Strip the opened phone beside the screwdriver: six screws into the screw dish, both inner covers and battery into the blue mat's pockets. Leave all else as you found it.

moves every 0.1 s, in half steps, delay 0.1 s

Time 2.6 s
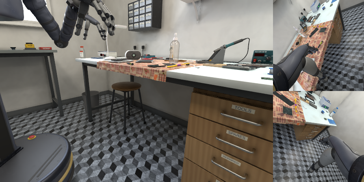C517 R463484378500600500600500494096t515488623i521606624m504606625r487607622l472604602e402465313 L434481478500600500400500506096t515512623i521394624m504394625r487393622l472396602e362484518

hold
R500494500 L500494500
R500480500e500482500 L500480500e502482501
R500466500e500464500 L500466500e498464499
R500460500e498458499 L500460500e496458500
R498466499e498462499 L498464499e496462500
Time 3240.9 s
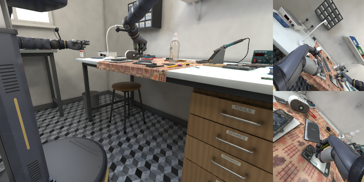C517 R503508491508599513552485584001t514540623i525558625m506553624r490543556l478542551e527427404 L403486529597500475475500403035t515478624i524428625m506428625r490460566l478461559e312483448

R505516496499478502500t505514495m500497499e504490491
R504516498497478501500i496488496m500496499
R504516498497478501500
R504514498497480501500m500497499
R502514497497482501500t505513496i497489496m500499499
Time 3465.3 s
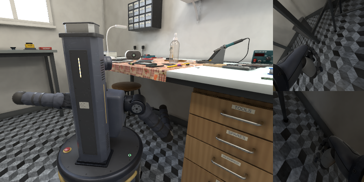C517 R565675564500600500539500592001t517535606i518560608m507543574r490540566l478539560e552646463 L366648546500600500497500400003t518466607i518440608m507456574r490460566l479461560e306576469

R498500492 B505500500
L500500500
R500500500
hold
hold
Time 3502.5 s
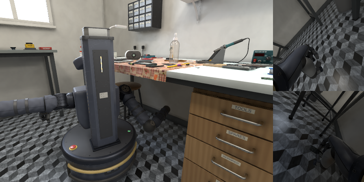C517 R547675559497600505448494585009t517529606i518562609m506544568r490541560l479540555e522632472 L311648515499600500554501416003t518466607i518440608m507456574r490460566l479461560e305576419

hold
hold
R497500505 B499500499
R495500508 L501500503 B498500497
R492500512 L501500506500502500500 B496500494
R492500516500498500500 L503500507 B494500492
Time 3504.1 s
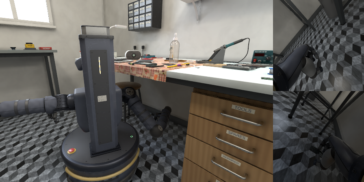C517 R550675556498600505450494587009t517529606i518562609m506544568r490541560l479540555e533636464 L324648521500600500541500409003t518466607i518440608m507456574r490460566l479461560e303578426

R465500558500494500500 L502500501 B484500480
R464498560500492500500 B484500480
R465498558502492501500 B484500480
R466500557502492501500 B485500481
R465500554500492500500 L498500499 B486500482
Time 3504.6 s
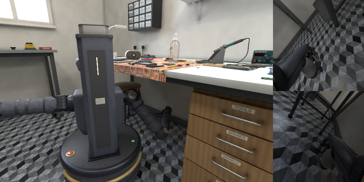C517 R551675556497600505451494587009t517529606i518562609m506544568r490541560l479540555e542638460 L332648521500600500534500406003t518466607i518440608m507456574r490460566l479461560e303579428

R466500552500494500500 L498500496 B487500483
R468500550500494500500 L498500496 B487500484
R471500545500494500500 L498500496 B489500486
R471498541502494501500 L496500495500498500500 B490500488
R474500536502494501500 L494500494 B492500490
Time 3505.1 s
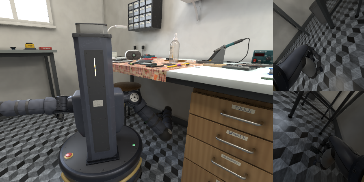C517 R550675556497600505450495587009t517529606i518562609m506544568r490541560l479540555e548640459 L337648520500600500529500404003t518466607i518440608m507456574r490460566l479461560e304578429

R478500531500496500500e502508530 L494500494 B493500492
R481500526500496500500e500506526 L496500495500498500500 B495500494
R485498519500496500500 L497500493 B496500496
R490500512 L495500492500498500500
R492500509501498498500 L494500494 B500500499
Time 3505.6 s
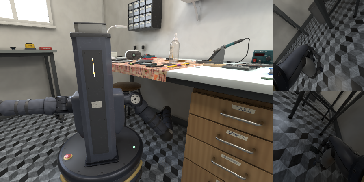C517 R549675558497600505449495586009t517529606i518562609m506544568r490541560l479540555e550641460 L339648518500600500528500404003t518466607i518440608m507456574r490460566l479461560e305577428

R492500509 L496500495
R493498507500498500500 B499500498
R493500507 L502498501 B499500497
R494500506500498500500 L502498504 B499500495
R493500507 L504500505 B498500493
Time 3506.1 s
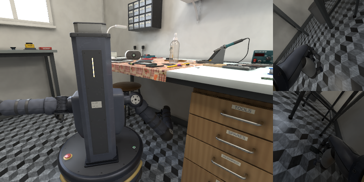C517 R547675559498600505448495585009t517529606i518562609m506544568r490541560l479540555e551641461 L339648518500600500527500404003t518466607i518440608m507456574r490460566l479461560e305576428

R494500510502498501500 L504500505 B498500492
R491500513 L504500505500502500500 B498500491
R487500516500496500500 L501500506 B498500490
R484500518 L502500504 B497500488
R484500521500496500500 L504500505 B497500487
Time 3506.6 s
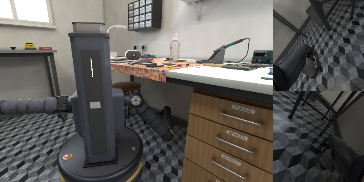C517 R549675558497600505449494586009t517529606i518562609m506544568r490541560l479540555e552641460 L342648522500600500523500403003t518466607i518440608m507456574r490460566l479461560e304577432

R481500521500496500500 L502498504500502500500 B496500486
R479498525500496500500 L502500504 B496500486
R477498528500494500500 B496500485
R476500530500494500500 L503500502 B496500483
R476500530500494500500 L503500502 B496500482
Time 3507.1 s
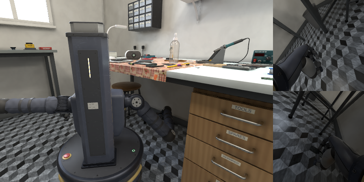C517 R550675557498600505450495586009t517529606i518562609m506544568r490541560l479540555e554641459 L348648526500600500517500401003t518466607i518440608m507456574r490460566l479461560e304578439

R473500530502494501500 L503500502500502500500 B496500481
R471500534502494501500 L502500501 B496500481
R469500537500492500500 L501500503 B495500480
R468500539500492500500 L501500503 B495500480
R468498539500492500500 L502500501 B495500479
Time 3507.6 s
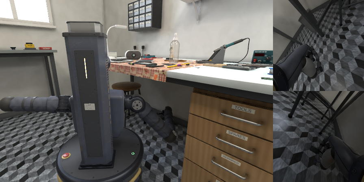C517 R551675556497600505450495587009t517529606i518562609m506544568r490541560l479540555e556642458 L355648531500600500509500400003t518466607i518440608m507456574r490460566l479461560e304578448

R467500540500492500500t500501500i501496498 L503500502 B494500478
R466498542502492501500 L503500502 B494500477
R464500541502492501500 B494500477
R463500543500492500500 L502500501500502500500 B495500477
R462500544500492500500 B494500476
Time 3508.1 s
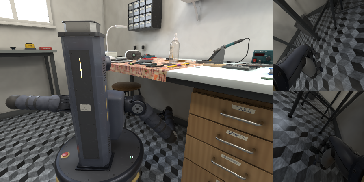C517 R552676555497600505451494587009t518528607i518561608m506544568r490541560l479540555e556642457 L364648536500600500500500400003t518466607i518440608m507456574r490460566l479461560e306579458

R461500546500490500500 L502500501 B494500476
R464500546500490500500 B494500476
R461500546500490500500 L502500501 B494500476
R460498548502490501500 B494500475
R461498546503492499500 B494500475
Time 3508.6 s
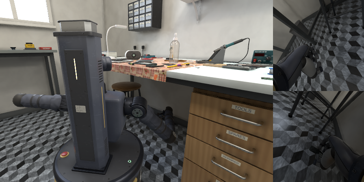C517 R552676555497600504451495587009t518528607i518561608m506544568r490541560l479540555e555643457 L374648539500600500490500401003t518466607i518440608m507456574r490460566l479461560e308579467

R461500546500492500500 B494500476
R460500548500490500500 B494500476
R460498548500490500500 B494500476
R461498546500490500500 B494500476
R461500546503490499500 L498500499 B494500477
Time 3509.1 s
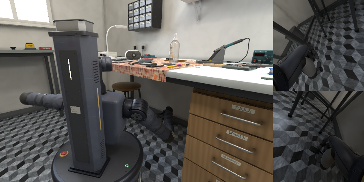C517 R552675555497600504451495587009t518528607i518561608m506544568r490541560l479540555e552642457 L384648542500600500480500402003t518466607i518440608m507456574r490460566l479461560e311579477

R461500546502492501500 B495500477
R462500544500492500500 L498500499 B495500478
R462500544500490500500 B495500478
R463498543500490500500 L498500499 B494500479
R466498542501492498500 L498500499 B495500479
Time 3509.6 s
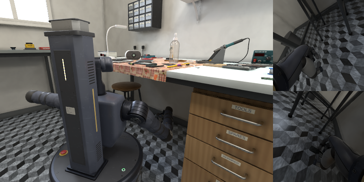C517 R552675555497600505451494587009t518528607i518561608m506544568r490541560l479540555e549640458 L393648544500600500472500404003t518466607i518440608m507456574r490460566l479461560e315579485

R464498541501492498500 B495500480
R465500539500492500500 L498500499500498500500 B495500481
R466500538502492501500 L496500500 B495500482
R469500537502492501500 L496500500 B496500482
R470500535500494500500 B496500483
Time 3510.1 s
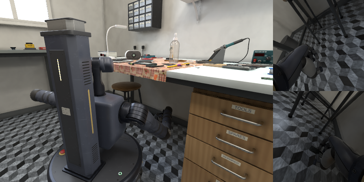C517 R552675556497600505450494587009t518528607i518561608m506544568r490541560l479540555e546637459 L400648545500600500466500406003t518466607i518440608m507456574r490460566l479461560e319578491

R471500534500494500500 L497500498 B496500484
R471500531500494500500 B496500486
R473498530500494500500 L496500500500498500500 B497500487
R474498529500494500500 L494500498 B497500487
R478500524501494498500 B497500488
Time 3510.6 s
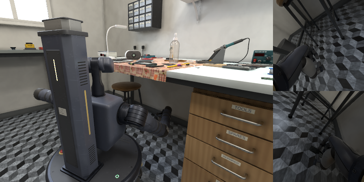C517 R551675557497600505450494586009t518528607i518561608m506544568r490541560l479540555e542633460 L405648545500600500461500408003t518466607i518440608m507456574r490460566l479461560e322578496

R479500522501494498500 L497498498 B498500490
R479500522500496500500 L496498500501498498500 B498500491
R481500519500496500500 L496500500 B498500492
R485498516500496500500 L496500500 B498500494
R486500515 L496500500 B499500495
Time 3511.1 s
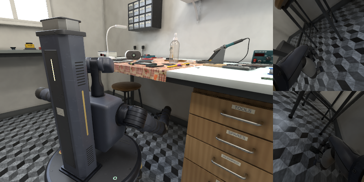C517 R549675557498600505449495586009t518528607i518561608m506544568r490541560l479540555e540629462 L408648544500600501459501409003t518466607i518440608m507456574r490460566l479461560e323577498

R490498512500498500500 L494500498500498500500 B499500496
R492500509 B499500497
R490500508500498500500 L496500500
R492502505500498500500 L494500498
R495498504
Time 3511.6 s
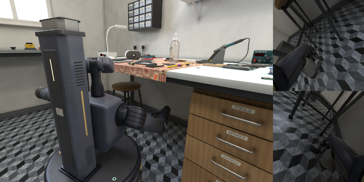C517 R548676558497600504448495585009t518528607i518561608m506544568r490541560l479540555e539627463 L408648544500600501458501409003t518466607i518440608m507456574r490460566l479461560e324576498

L498498499500498500500
L498500499
hold
hold
hold
R501490472500496500500 L531500503500508500500
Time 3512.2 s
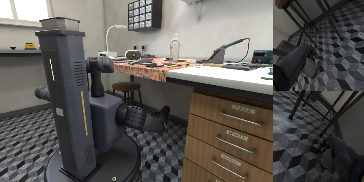C517 R547675559497600505448495585009t518528607i518561608m506544568r490541560l479540555e538627464 L407648544500600501459501409003t518466607i518440608m507456574r490460566l479461560e323575497

R500480445500490500500 L561500508500514500500
R501480436500488500500 L573498509500516500500
R501478436500488500500 L573498509500516500500
R502478435499490502500 L573500509499518502500
R501478436499490502500 L572500511500518500500
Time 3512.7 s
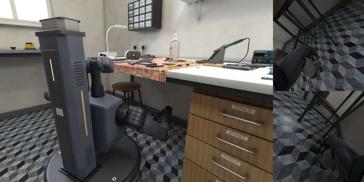C517 R547670544498600505441495580009t518528607i518561608m506544568r490541560l479540555e543635452 L424648546500600500447500415003t518466607i518440608m507456574r490460566l479461560e330585510

R501478436499488502500 L572498511500516500500
R501478436499488502500 L567498510500516500500
R501478436499488502500t500502498i500497499 L542498505
R501478436500488500500
R500478438500490500500
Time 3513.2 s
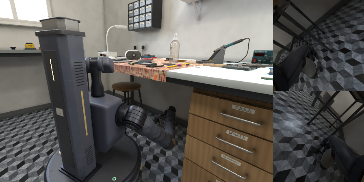C517 R547664526497600505432494573009t518529607i518561608m506544568r490541560l479540555e548639438 L439648548500600500437500422003t518466607i518440608m507456574r490460566l479461560e343594523

R501480443497490501500
R501488465
R500496488
hold
hold
hold
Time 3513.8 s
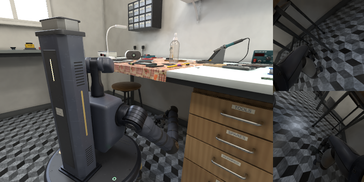C517 R547660517496600504428495570009t518529606i518562609m506544568r490541560l479540555e551640429 L439648548500600500437500422003t518466607i518440608m507456574r490460566l479461560e343594523

hold
B498500500
B492500500
B483500500
B474500500
B465500499
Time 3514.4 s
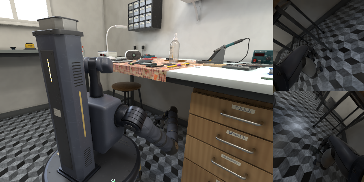C517 R546661514496600503428495570009t518529606i518562609m506544568r490541560l479540555e549640426 L437648545500600500437500422003t518466607i518440608m507456574r490460566l479461560e341594519

B458500499
B451500500
B445500500
B440500500
B436500500
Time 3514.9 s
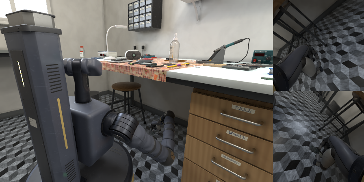C517 R534661492496600503428495569009t518529606i518562609m506544568r490541560l479540555e537640405 L425648524500600500437500422003t518466607i518440608m507456574r490460566l479461560e329594498

B434500501
B433500501
B432500501
B433500500
B435500500
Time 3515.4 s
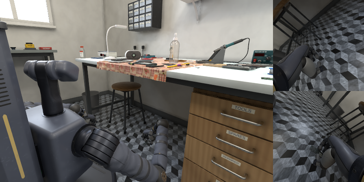C517 R516661460496600504428495569009t518529606i518562609m506544568r490541560l479540555e519640373 L407648491500600500438500422003t518466607i518440608m507456574r490460566l479461560e311594466

B439500500
B443500501
B448500501
B455500501
B462500500
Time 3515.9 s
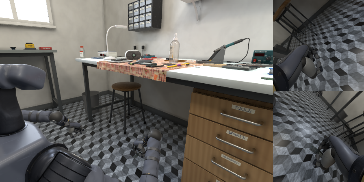C517 R499660431496600504428495569009t518529606i518562609m506544568r490541560l479540555e503640344 L391648462500600500438500422003t518466607i518440608m507456574r490460566l479461560e295594436

B470500500
B479500500
B488500500
hold
hold
